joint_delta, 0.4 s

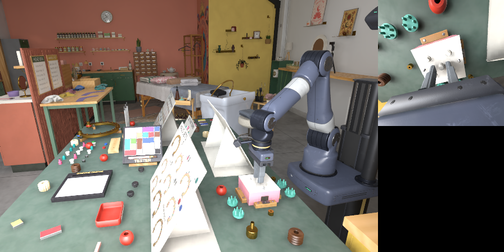R joints -21 29 88 0 64 26, 468 152 80, 0 -1 -100, -9 -100 1, 26. Torso joints 411. Base. Camera 889 854 547, -21 -93 -31, -97 23 -3

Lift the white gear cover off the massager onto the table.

R500506509501483499500
